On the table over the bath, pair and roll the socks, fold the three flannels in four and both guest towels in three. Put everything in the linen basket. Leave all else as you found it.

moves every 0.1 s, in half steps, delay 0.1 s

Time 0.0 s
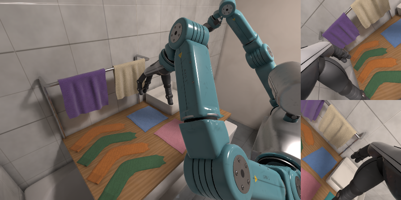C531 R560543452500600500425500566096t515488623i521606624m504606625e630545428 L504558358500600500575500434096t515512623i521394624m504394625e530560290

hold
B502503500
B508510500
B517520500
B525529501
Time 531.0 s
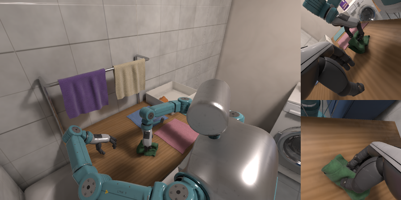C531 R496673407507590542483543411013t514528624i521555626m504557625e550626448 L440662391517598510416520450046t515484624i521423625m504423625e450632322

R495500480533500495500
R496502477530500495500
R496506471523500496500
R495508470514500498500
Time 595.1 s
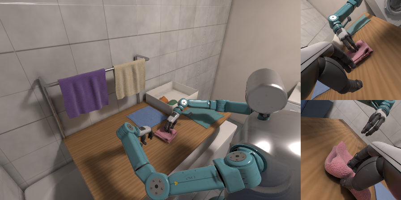C531 R531681449478595478432468434017t515529625i521559626m504562626e627646474 L494662408514597517439522424030t515476625i521431626m504431626e507640327

R496500496496500504500i500492499m500494500
Ri500492499m500495500
Ri500492499m500494500
Rt500504499i500497499m500493499
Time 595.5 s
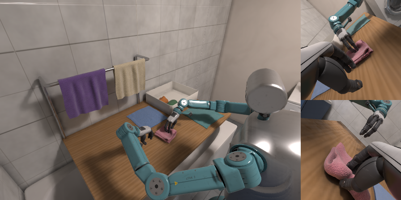C531 R531680448476594476433466434016t515526625i522554627m504558626e627646473 L494662408514597517439522424030t515476625i521431626m504431626e507640327

Rm500493499
Rt500506499i499497499m500497499
Rt500511498i499493498m500497498
R500502500t501515497i499491497m500496497
R499494499503500497500t501516497i499491497e497486505
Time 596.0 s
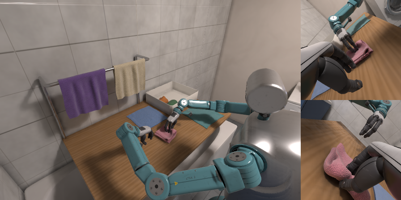C531 R531680448476594476433466434013t515525625i521551626m504555626e627646473 L494662408514597517439522424030t515476625i521431626m504431626e507640327

R496482496504502496500m500496498
R492466494506502495500m500496499
R489456491507504493500i499491497
R491450490508506491500t500514497m500496499
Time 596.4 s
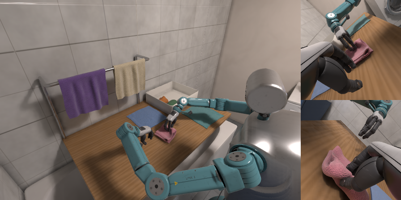C531 R529674447479596480430471434009t516527625i521550625m504553625e625641475 L494662408514597517439522424030t515476625i521431626m504431626e507640327

R492448491508508491500
R492446491508512491500
R492446491506516492500t501515496m501496498
R495448494506518492500i499492497e493448507
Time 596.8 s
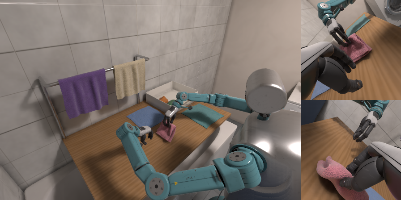C531 R528663445485598487423480439009t515527625i521549625m504552625e622632476 L494662408514597517439522424030t515476625i521431626m504431626e507640327

R496448496508520491500e493446504
R496450496506518492500e490454501
R496458496505514493500i500492497
R497470500503512495500
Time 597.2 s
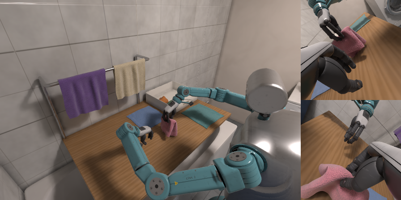C531 R527653445490599493415487449009t514527625i521548625m505552625e620622476 L494663408514597517439522424030t515476625i521431626m504431626e507640327

R499478499503508497500
R500490497501504499500t502516496
R500496500
hold
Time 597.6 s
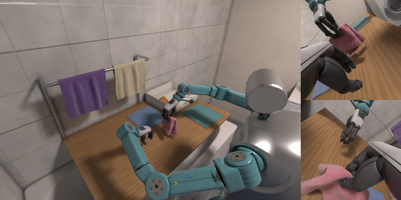C531 R527650444491599495413489452009t514527625i522548625m505552625e620619476 L494662408514597517439522424030t515476625i521431626m504431626e507640327

hold
R500500500
hold
hold
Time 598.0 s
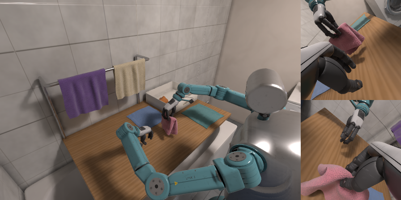C531 R527650445491599495413489452009t514527625i522548625m505552625e620619476 L494662408514597517439522424030t515476625i521431626m504431626e507640327

hold
hold
hold
hold
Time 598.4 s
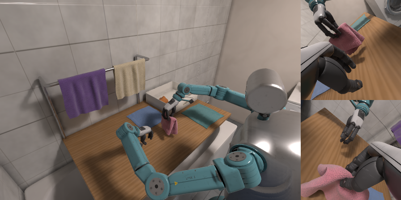C531 R527650444491599495413489452009t514527625i522548625m505552625e620619476 L494662408514597517439522424030t515476625i521431626m504431626e507640327

hold
hold
hold
hold
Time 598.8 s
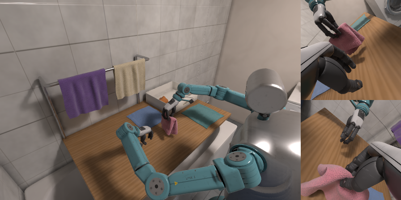C531 R527650444491599495413489452009t514527625i522548625m505552625e620619476 L494662408514597517439522424030t515476625i521431626m504431626e507640327

R504492507500506500500
R509484516500514500500
R513474526500522503500
R515470532500528503500
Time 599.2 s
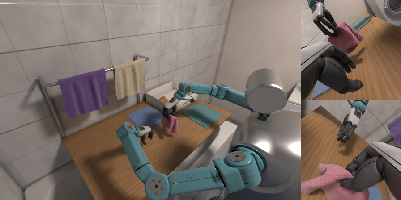C531 R529647448489599496409488461008t514527625i522548625m505552625e623617478 L494662408514597517439522424030t515476625i521431626m504431626e507640327

R516468536500530503500
R518468538498532504500
R519470539498534504500
R519472542500534503500e532474515
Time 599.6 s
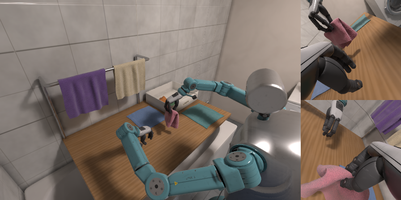C531 R532640456486599498402485484008t513527625i522548625m505552625e630613482 L494662408514597517439523424030t515476625i521431626m504431626e507640327

R520476544500532503500
R522478545500532503500
R520482546500532503500
R520486546501532504500
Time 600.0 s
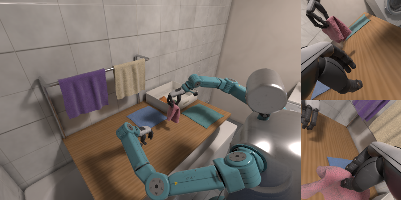C531 R537635466483599501402483508008t512527625i522548625m505552625e636609484 L494662408514597517439522424030t515476625i521431626m504431626e507640327

R521490548503534503500
R521490548503534503500
R521490548501532501500
R523490552501532501500
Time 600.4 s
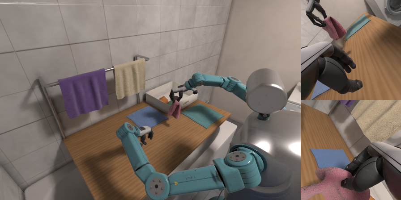C531 R541633476482598507407481531008t512527625i522548625m505552625e641608486 L494662408514597517439522424030t515476625i521431626m504431626e507640327

R523490552503532503500e517488504
R522492555503534503500e520488504
R522494555501534504500m500496499e517492504
R522496555501532504500
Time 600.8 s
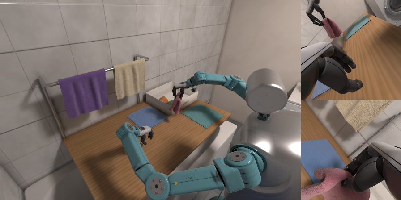C531 R546631488482598512418478553008t511527625i522548625m505553625e645606487 L494662408514597517439522424030t515476625i521431626m504431626e507640327

R523496552501530501500
R519496545501526501500t505515497
R514498533501520501500
R510500523501514501500
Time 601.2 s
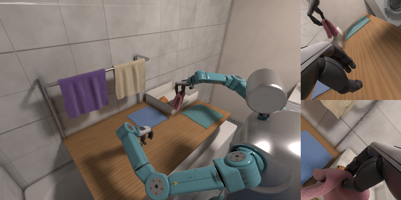C531 R550631498483597516430476567008t511528625i522548625m504553626e647606487 L494662408514597517439522424030t515476625i521431626m504431626e507640327

R505500514t505516496
Rm500495498
hold
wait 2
B502496499
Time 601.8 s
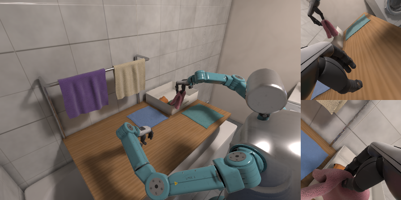C531 R551631500483597517432476569007t510528625i522548625m504553626e647606487 L494662408514597517439522424030t515476625i521431626m504431626e507640327

B505487498
B509475497
B513463496
R503502503 B517454494
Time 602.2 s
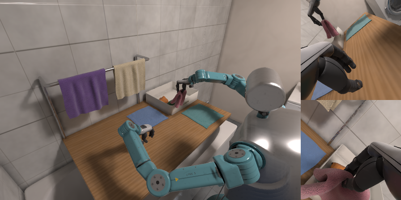C531 R555630507483597517432476569007t510528625i522548625m504552626e653606497 L498662416514597518438523425030t515476625i521431626m504431626e511640338

B519447493
B520443493
B521442493
B520443493
